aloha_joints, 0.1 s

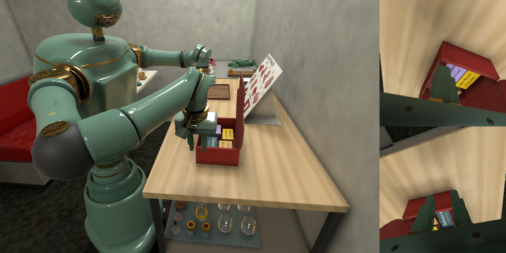R joints 97 53 -81 113 128 -104 4, 474 -201 942, 0 20 -98, -100 2 0, 26. L joints 83 49 -66 120 121 -106 23, 453 147 936, 6 -30 -95, 98 18 0, 0. Torso joints 248. Base. Camera 545 -696 1300, -16 85 -50, 99 16 -4
[1.453, 0.848, -1.151, 2.101, 2.111, -1.845, 0.395, 0.00, 1.700, 0.930, -1.409, 1.972, 2.239, -1.819, 0.063, 0.24, 0.248, 0.000, 0.000, 0.000]

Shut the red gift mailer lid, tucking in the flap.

[1.456, 0.804, -1.155, 2.046, 2.114, -1.857, 0.353, 0.00, 1.648, 0.949, -1.360, 1.915, 2.239, -1.765, -0.052, 0.19, 0.248, 0.000, 0.000, 0.000]
